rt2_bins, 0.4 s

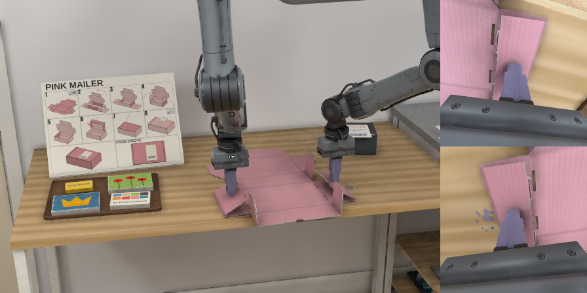R 268 -149 784, 0 0 -100, 1 100 0, 0. L 270 157 784, -1 0 -100, 1 100 0, 0. Base. Camera -1366 534 1585, 91 -19 -37, -22 -98 -2

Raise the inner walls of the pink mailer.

0 128 123 125 128 128 128 254 128 132 125 128 128 128 254 128 128 128
